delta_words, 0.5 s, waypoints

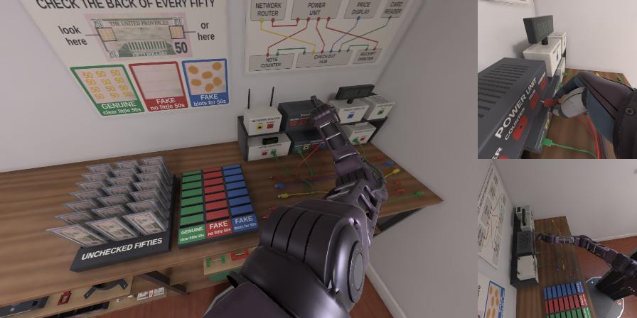R 360 403 623, -8 75 66, 99 2 11, 1, tips 13 30 105, 14 50 105, 6 38 53, -8 36 47, -19 36 43. Base. Head -52 45. Camera 622, 0 71 71, 100 0 0

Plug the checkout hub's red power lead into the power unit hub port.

R left 1 up 1 away 1 tipaway 0 close 1t501510497i501490497m500500500r500499500l500500500 B500500500 E501500
